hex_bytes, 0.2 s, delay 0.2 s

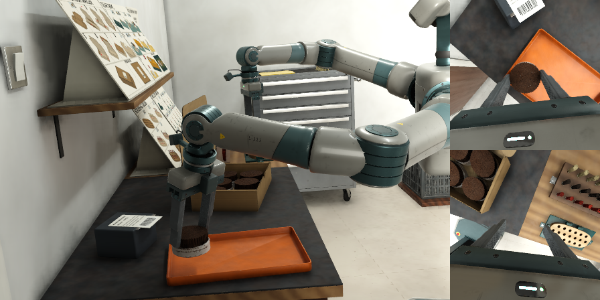R 79 350 1859, 1 100 0, -21 0 98, 100. L -112 425 1041, -21 96 18, 65 0 76, 78. Base. Camera 519, -2 23 97, 100 8 0

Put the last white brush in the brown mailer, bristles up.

7FF80580280080080038A933A1D7FD8027F881D77B800800800
